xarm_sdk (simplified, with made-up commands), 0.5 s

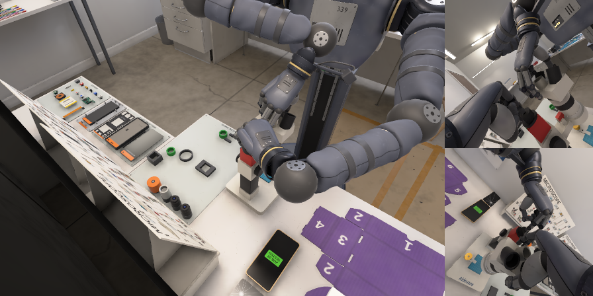R 457 13 257, -3 -21 -98, 99 -12 0, 71, tips 15 4 125, 24 90 126, 6 89 126, -10 41 65, -22 39 59. L 557 5 265, -27 -51 -82, 50 65 -57, 0, tips 21 -44 80, 18 -47 124, 6 -44 74, -10 -40 66, -22 -39 60. Base. Camera 942 232 754, -50 -42 -75, -59 80 -5
right.set_servo_cartesian([457.4, 13.1, 257.3, 179.9, 12.4, 82.9])
right.set_gripper_position(628)
right.move_thumb(15.2, 3.7, 124.6)
right.move_index(23.6, 89.7, 125.8)
right.move_middle(6.2, 89.5, 125.8)
right.move_ring(-10.1, 40.8, 65.3)
right.move_little(-21.6, 38.7, 59.3)
left.set_servo_cartesian([557.0, 4.5, 265.1, -145.0, 5.0, 145.6])
left.set_gripper_position(0)
left.move_thumb(21.2, -43.9, 80.3)
left.move_index(17.6, -47.4, 124.4)
left.move_middle(5.9, -43.7, 74.3)
left.move_ring(-9.7, -40.2, 66.0)
left.move_little(-22.4, -38.9, 59.9)
base.move(0.0, 0.0, 0.0)

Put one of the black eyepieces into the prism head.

right.set_servo_cartesian([461.9, 10.9, 332.6, 180.0, 12.3, 84.5])
right.set_gripper_position(420)
right.move_thumb(15.2, 16.0, 124.7)
right.move_index(23.6, 78.1, 125.9)
right.move_middle(6.2, 75.2, 125.8)
right.move_ring(-10.1, 39.8, 66.0)
right.move_little(-21.3, 38.7, 59.4)
left.set_servo_cartesian([557.0, 4.6, 265.0, -145.0, 5.0, 145.6])
left.move_thumb(21.7, -44.6, 81.1)
left.move_index(17.6, -47.5, 124.8)
left.move_middle(5.9, -43.4, 74.2)
left.move_ring(-9.8, -40.3, 66.2)
left.move_little(-22.2, -39.0, 60.5)
